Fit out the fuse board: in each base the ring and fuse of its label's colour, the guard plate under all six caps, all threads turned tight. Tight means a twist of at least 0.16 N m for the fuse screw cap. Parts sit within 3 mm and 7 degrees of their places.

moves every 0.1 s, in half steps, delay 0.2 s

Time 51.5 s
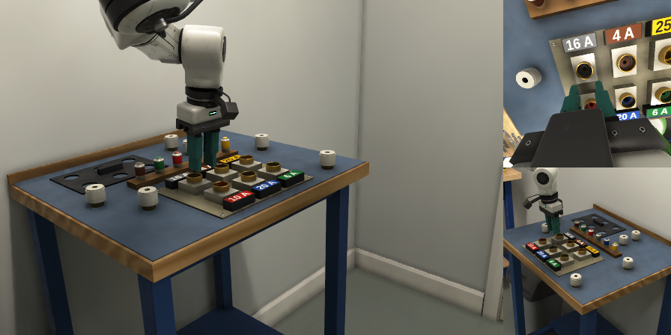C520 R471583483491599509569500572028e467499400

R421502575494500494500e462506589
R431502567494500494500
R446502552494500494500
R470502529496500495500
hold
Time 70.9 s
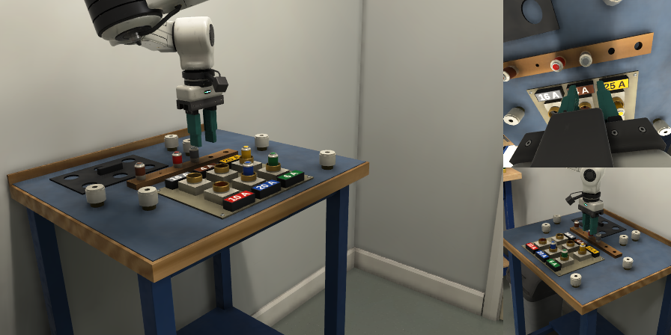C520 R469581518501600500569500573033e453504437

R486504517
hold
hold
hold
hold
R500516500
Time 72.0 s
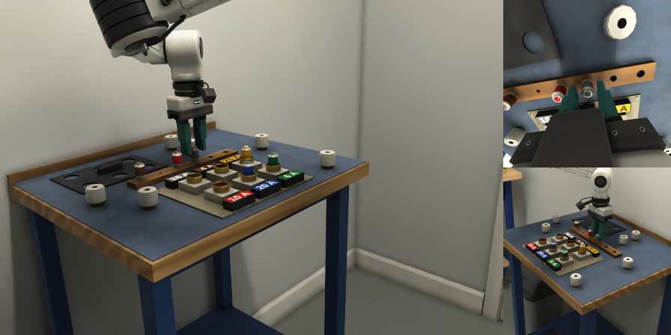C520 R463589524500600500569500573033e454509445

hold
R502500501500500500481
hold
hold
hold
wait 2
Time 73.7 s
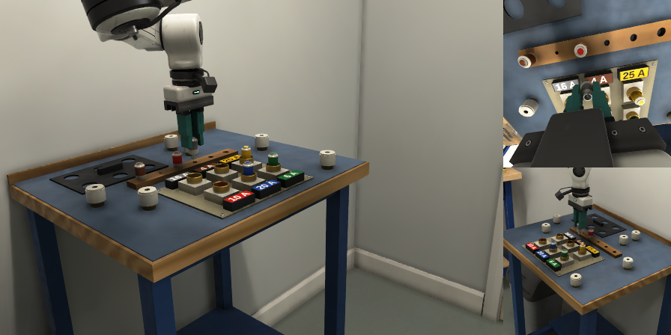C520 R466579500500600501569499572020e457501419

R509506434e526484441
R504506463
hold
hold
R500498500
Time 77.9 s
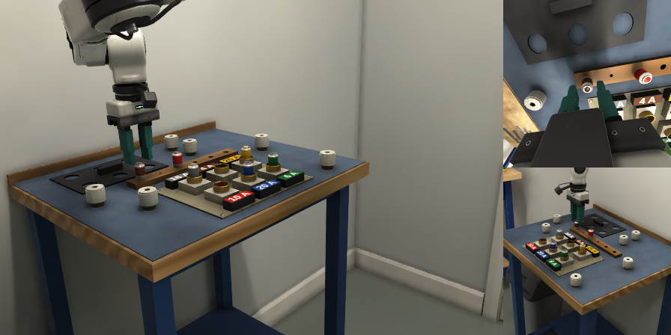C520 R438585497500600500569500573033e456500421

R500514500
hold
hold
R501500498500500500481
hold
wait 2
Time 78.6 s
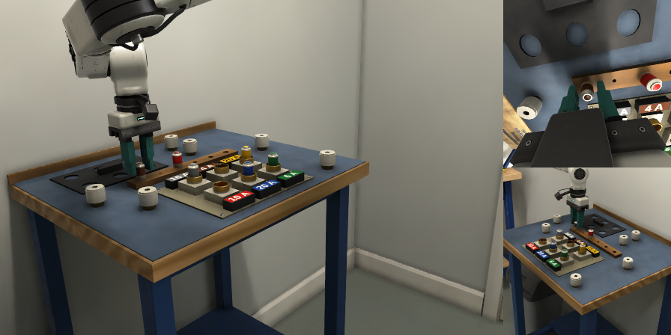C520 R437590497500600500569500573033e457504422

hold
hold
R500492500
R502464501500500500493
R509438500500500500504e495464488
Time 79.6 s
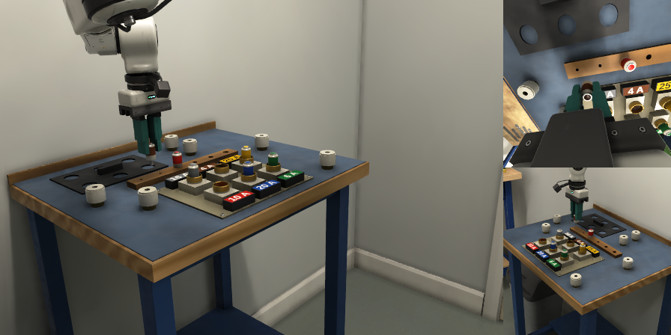C520 R447579498499600500569500572020e456497419

R611506507
R598508504
R578506504
R545504502
hold
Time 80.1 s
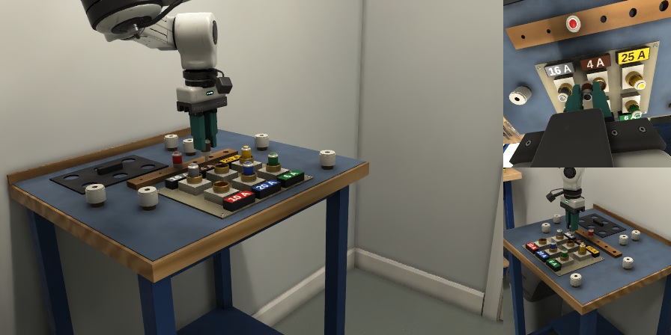C520 R475579499500600500569500572020e457501420

hold
R500498500
R500500500
R500514500
R498528499e502508505
R497530501
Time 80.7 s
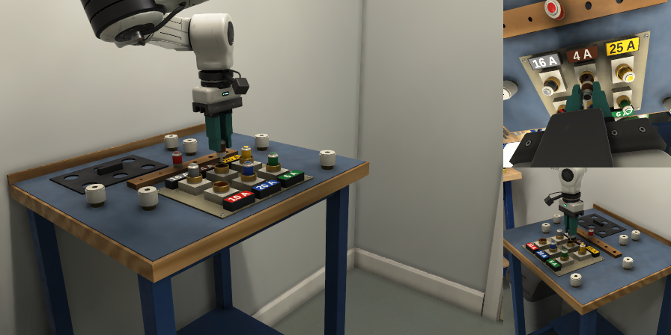C520 R481579499500600500569500572020e457503422

R499526502
R502522501
R500516500
R500508500
hold
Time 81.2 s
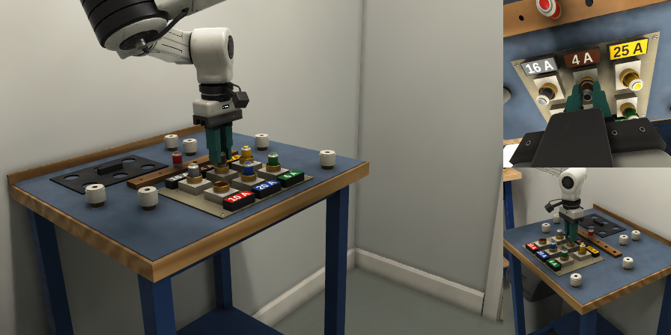C520 R481586499500600500569500572020e458506423

hold
hold
R500500500500500500510
R500500500500500500509
hold
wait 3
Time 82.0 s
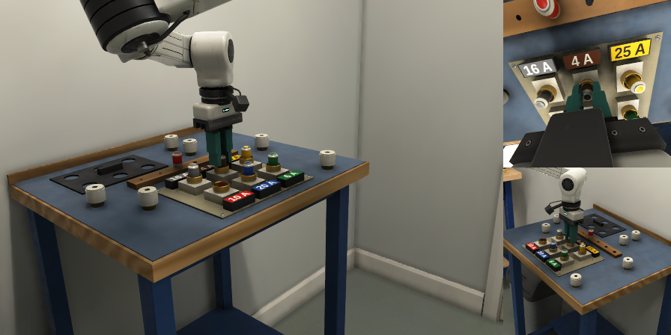C520 R481588499500600500569500572023e458507423

R497482501
R493452505
R472442517500500500504
R441456536
R419482551e483480539
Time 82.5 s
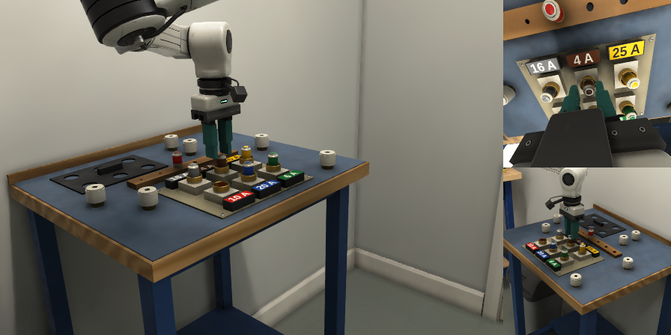C520 R479581500500600500569500572029e457505422

R412508556e484492549
R419522551
R431528542
R454522529
R479510513
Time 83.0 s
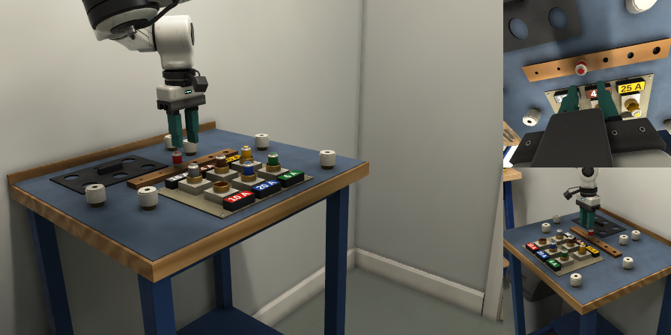C520 R459581513501600500569500572033e454501432

hold
R501500498
hold
hold
hold
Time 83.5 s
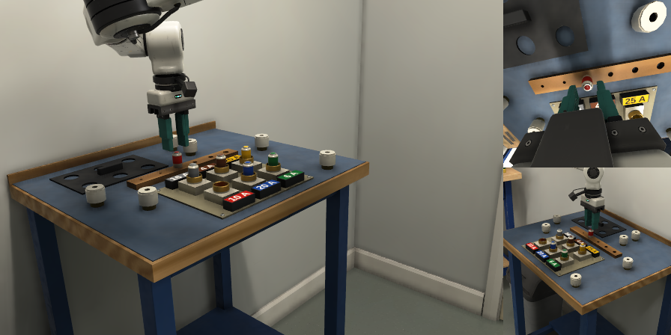C520 R455583515500600500569500572033e453503435

hold
hold
hold
hold
hold
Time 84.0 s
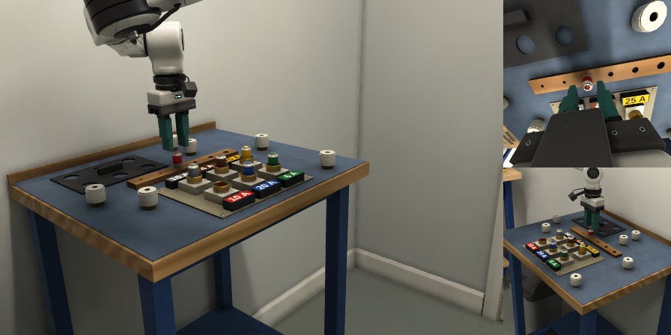C520 R455583515500600500569500572033e453503435

R500516500
R500532500
R502536501
R502526501
R500514500
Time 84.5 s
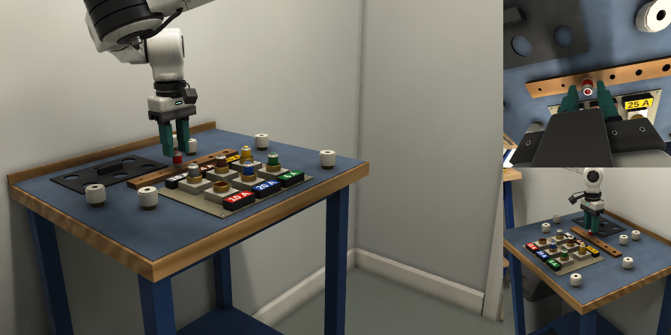C520 R455587515500600500569500572033e454505436

hold
hold
R501500498500500500481
hold
hold
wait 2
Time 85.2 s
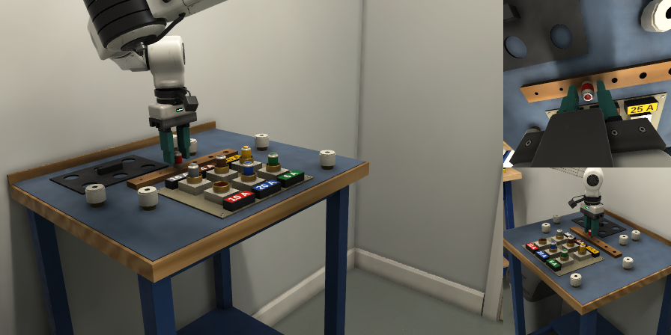C520 R455590515500600500569500572033e455508436

hold
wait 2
R500494500500500500493
R500470500500500500504e493476496
R502444497
R513428480
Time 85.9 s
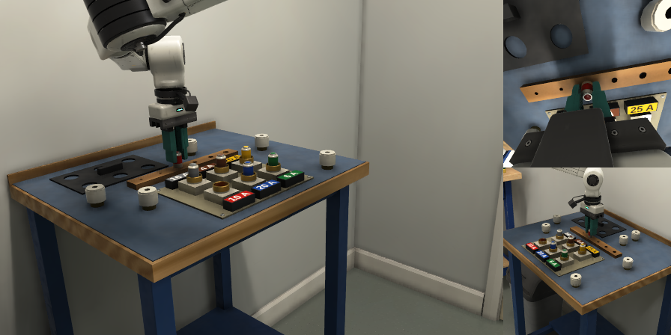C520 R455589515500600500569499572020e454506436

R527426460
R539440439
R548460426e514466430
R552478419e521474425
R553490417
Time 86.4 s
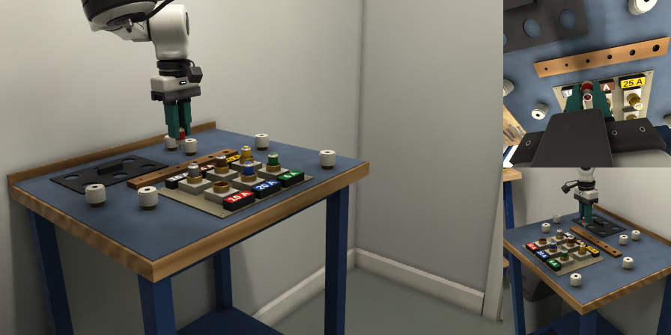C520 R460573507500600501569500572020e454498426

R553502417
R553510417
R553518417
R550526423
R540534440e537504450
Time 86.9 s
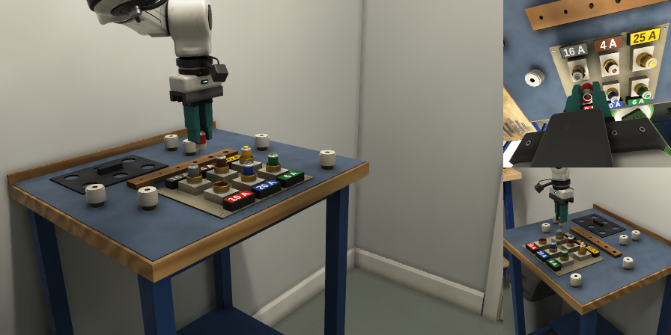C520 R473572486500600501569499572020e462495405

R527536460
R513522480
R506506494
R501500498
hold
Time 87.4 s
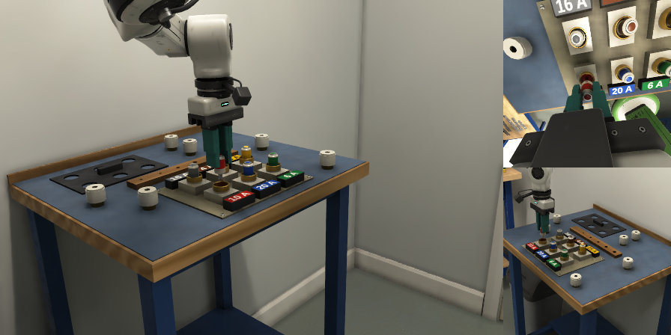C520 R482579472500600500569499572020e471496393

hold
hold
R500514500
R500528500
R500532500
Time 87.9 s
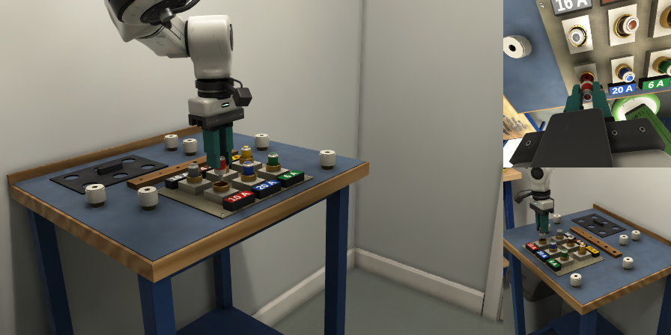C520 R482580471500600500569500572020e471497393

R500526500
R500522500
R500516500
R500508500
hold
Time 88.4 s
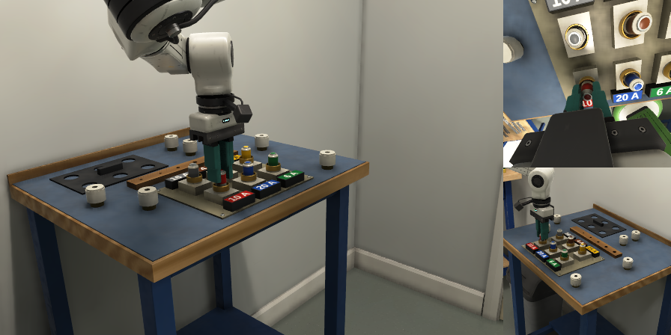C520 R482587471501600500569500572020e472501394

hold
R500500500499500502510
R500500500499500502509
R502500501500500500500
hold
R500494500
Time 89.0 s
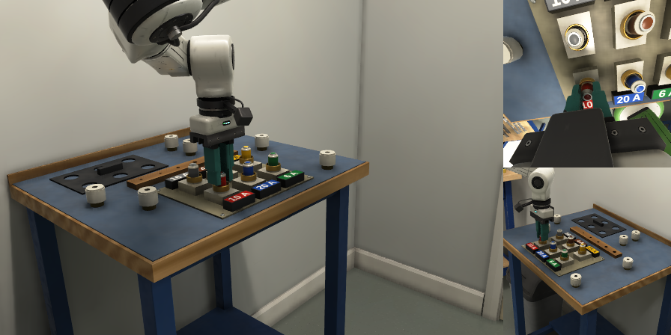C520 R482588471500600500569500572024e472502394

R496472503
R486450508500496500500
R457452529500476500500e480482519
R426468550500452500500e471502539
R407486565500440500500e468522553
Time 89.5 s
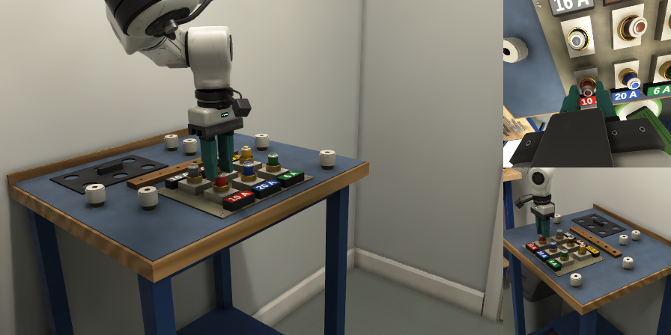C520 R481582472500600500568500573029e471499394

R402498569500438500500e467526559
R402506569500438500500
R402510569500438500500
R403514567502440501500
R403516567501440503500e473520577
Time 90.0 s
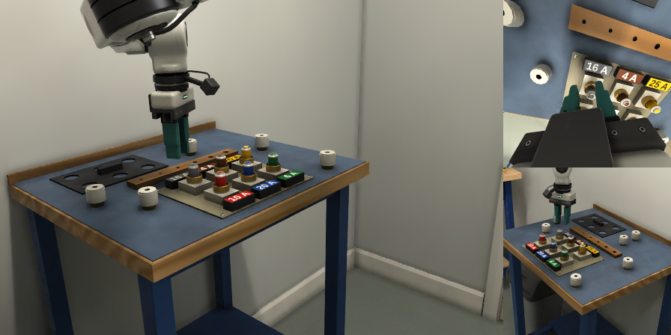C520 R458579488500600500524500597029e463503408

R401518566499438502500e474514584
R400518568499438502500e478516589
R404520566501438503500e482514591
R410520562501440503500e486512591
R423516551501440503500e490506579
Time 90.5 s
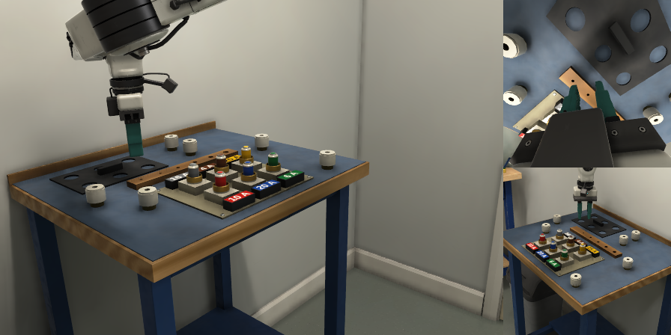C520 R432583507501600500468501595029e457509429

R445514538501442503500e495504563
R469508519501464503500
R489502508499486502500
hold
hold
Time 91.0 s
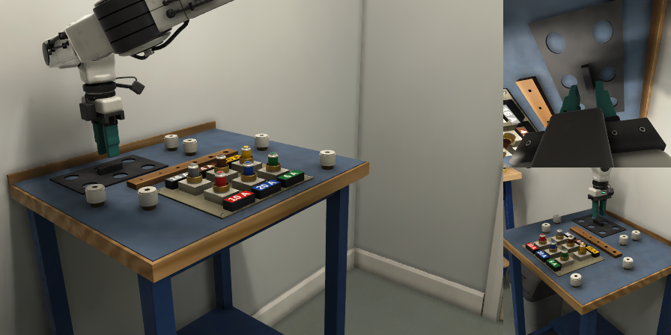C520 R415587519501600500427500568029e454511448

R499522497
R499544497
R501548498
R500534500502500501478
R500518500
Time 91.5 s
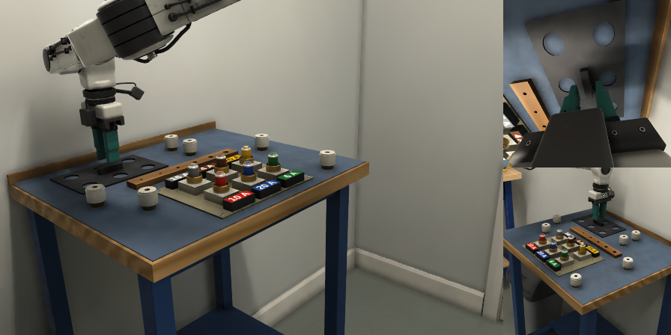C520 R415591518500600500426500568029e455513449

hold
hold
hold
hold
hold
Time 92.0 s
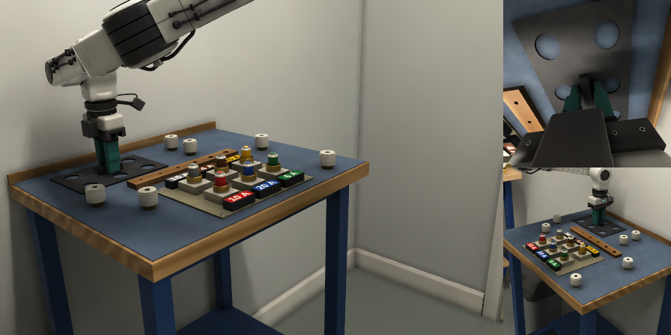C520 R415596518500600500426499567020e456516450

hold
R503496499
R514470496
R531444490
R560432478e494472437
R591438468498502499500e501476425
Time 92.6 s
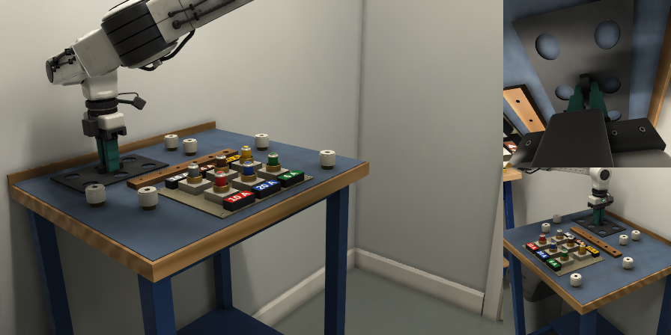C520 R416594518500600500426500568014e456515448

R612450459e510488421
R620462457e515496424
R625474457e519504433
R626482458e521510441
R626488458e525516447
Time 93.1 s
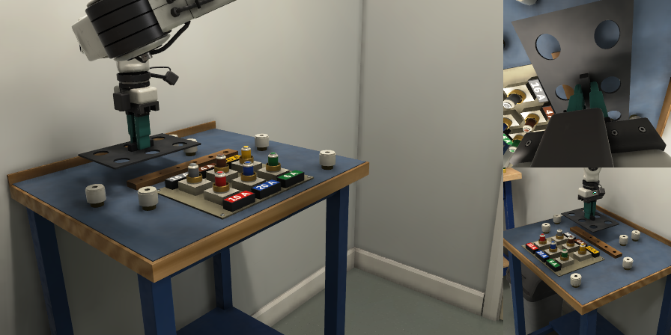C520 R439580509499600500427499568014e457511429

R626494455499502497500e524514454
R625496457e524516461
R619500459e523520467
R601506467e519520478
R575510476
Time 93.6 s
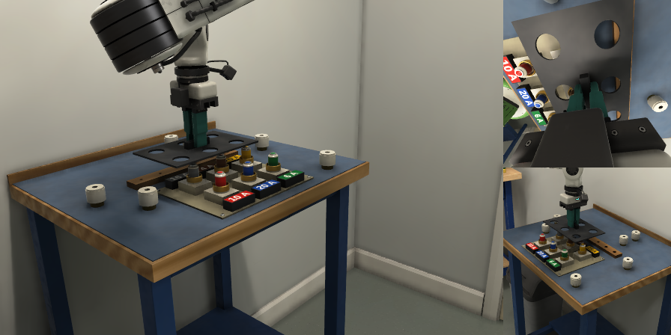C520 R472577498499600500428500569014e463514416

R540512486
R515514494
R502522501
R502528501
R500524500
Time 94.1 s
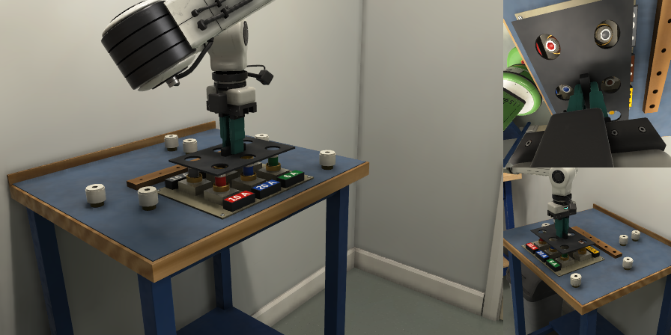C520 R488580492500600500427500569014e467518412

R500518500
R500512500
R500506500
hold
hold
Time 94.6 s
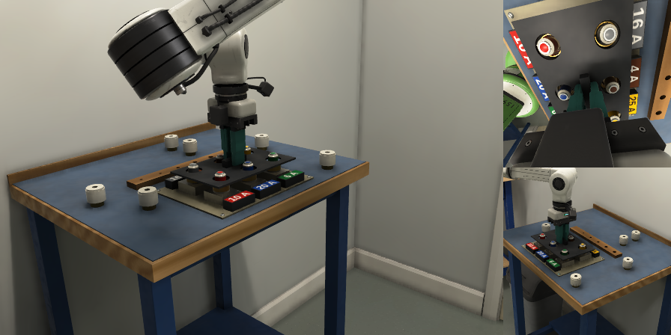C520 R488585492500600500427500569014e469521412

hold
R500504500
R500510500
R500514500
R502516501
R502516501e500502500
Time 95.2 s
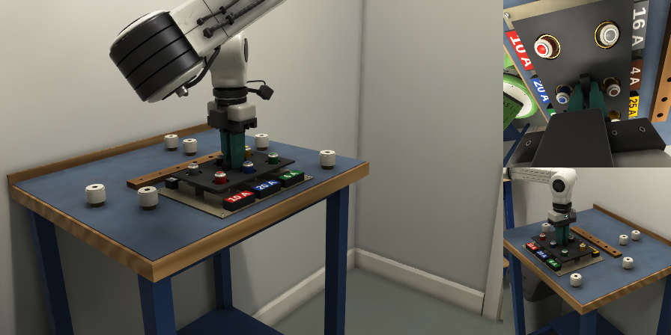C520 R488587492500600500427500569014e469522412

R500512500502500501510
R500506500502500501508
hold
hold
hold
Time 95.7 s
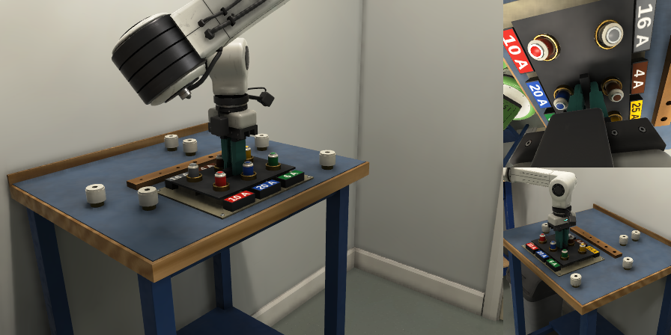C520 R488590492500600500428500569014e470523412

hold
R498494499
R495470497
R489444491
R467434477
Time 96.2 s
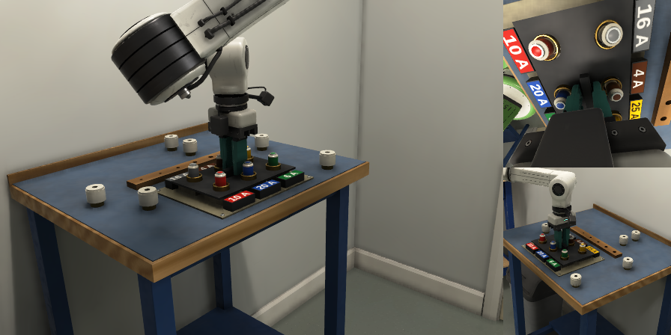C520 R488588492500600500428500569022e469522411

R443440462500498500529e499444456
R426462452500488500500e511448444
R417486447500478500500
R415508443500472500500
R415520443500470500500
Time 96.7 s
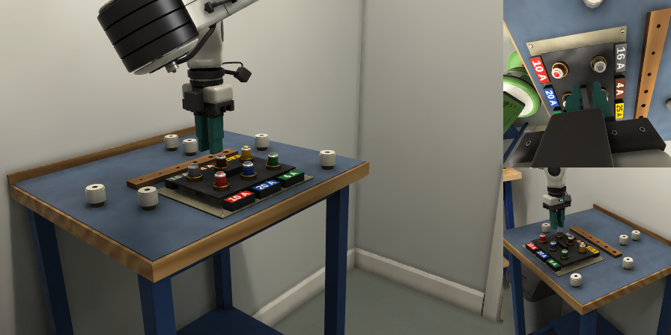C520 R475576484500600500424500565022e469512403

R418528445500470500500
R422532447500470500500e523502476
R433532456500470500500
R447526464499474502500
R471514482499484502500
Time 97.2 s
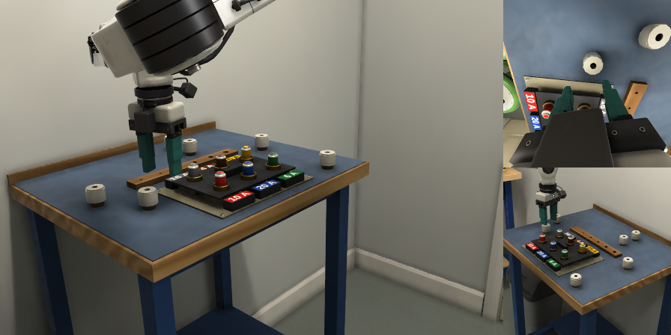C520 R453583469500600500409500542051e477511392

R490504492
R500500500
R500500500500500500500
hold
R502502501
R502516501
R502532501
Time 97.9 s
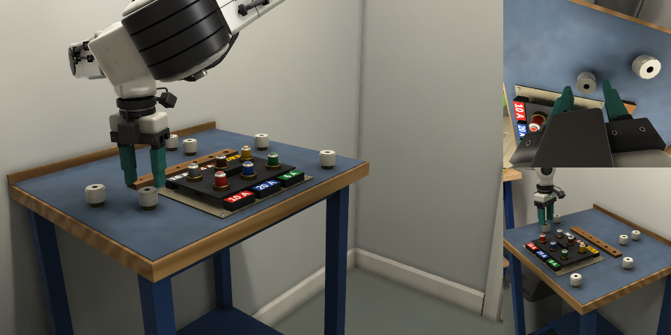C520 R448585466500600500405500532051e479512391

R500536500
R500528500
R500516500
hold
hold
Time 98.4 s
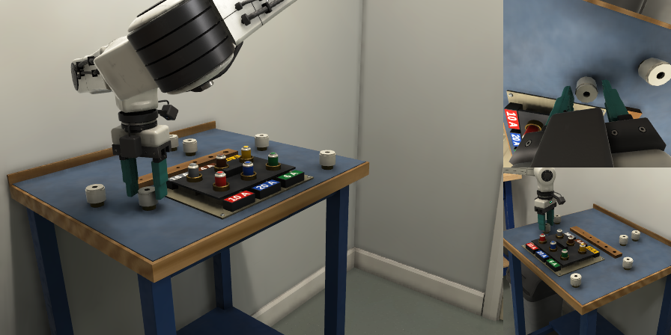C520 R448593466500600500405500532051e480516392

R501498498500500500475
hold
hold
hold
hold
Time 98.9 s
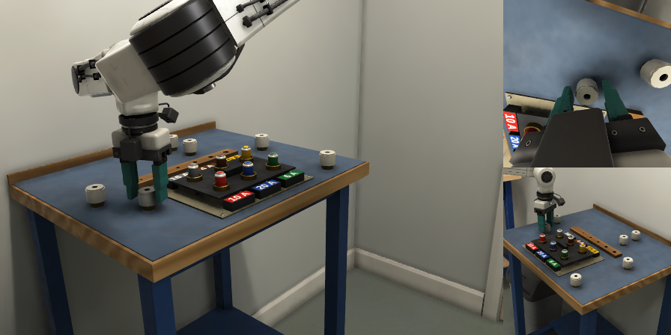C520 R448593466500600500405500532050e481516392

hold
hold
hold
R503496502
R514476503e498486495
R527456506e500478488
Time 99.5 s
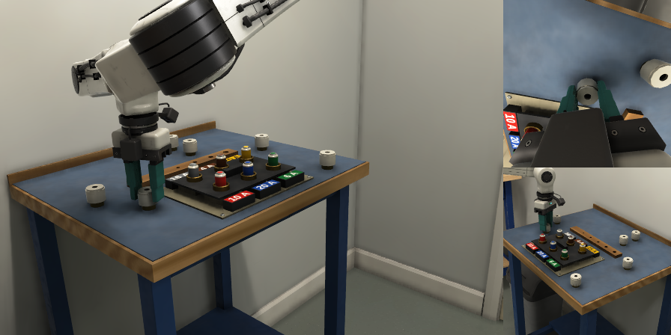C520 R448593466500600500405500532036e481516392

R548444508500496500500e503480486
R568444513500494500500e506484485
R579446514500492500500e507490488
R584454514500490500500e507498492
R585464515499492497500e504508500
